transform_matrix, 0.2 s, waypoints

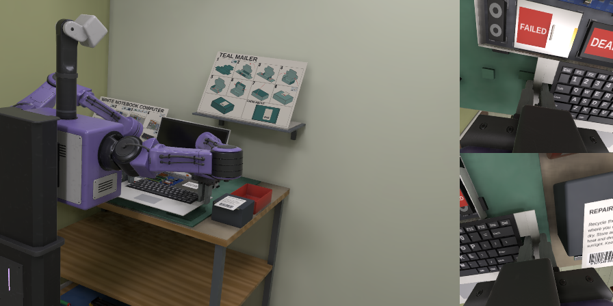R 398 -330 880, 1 0 -100, 0 -100 0, 14. L 396 15 877, 1 1 -100, 1 -100 -1, 14. Base. Camera -1002 -1056 1486, 88 40 -26, 44 -89 10
right matrix: 1.000 0.004 0.010 0.398 0.004 -1.000 -0.004 -0.330 0.010 0.004 -1.000 0.880; gripper: 0.014
left matrix: 1.000 0.009 0.008 0.396 0.009 -1.000 0.006 0.015 0.008 -0.006 -1.000 0.877; gripper: 0.014
base: 0.000 0.000 0.000

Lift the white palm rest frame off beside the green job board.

right matrix: 0.999 0.005 -0.048 0.383 0.005 -1.000 -0.003 -0.337 -0.048 0.002 -0.999 0.858; gripper: 0.000
left matrix: 0.999 0.010 -0.047 0.382 0.010 -1.000 0.005 0.008 -0.047 -0.006 -0.999 0.855; gripper: 0.000
base: 0.000 0.000 0.001
